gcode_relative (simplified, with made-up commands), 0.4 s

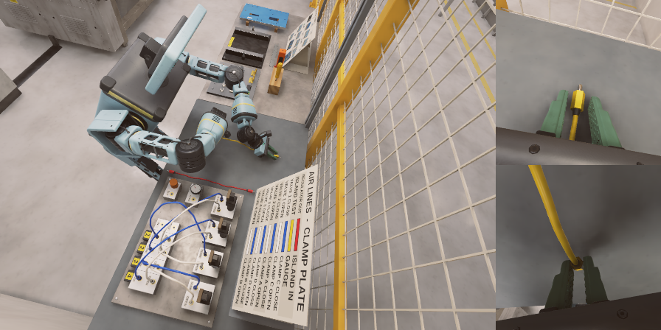R 338 -5 38, -29 12 -95, -1 -99 -12, 15. L 710 -2 15, 82 2 -57, 2 -100 -1, 28. Base. Camera 604 -747 1062, -2 52 -85, 97 21 11

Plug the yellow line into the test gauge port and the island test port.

T1 G91 G1 X0.0 Y0.0 Z0.0 A0.0 B0.0 C0.0 S0.4
T2 G91 G1 X0.4 Y0.0 Z-2.2 A0.0 B0.0 C0.0 S0.0
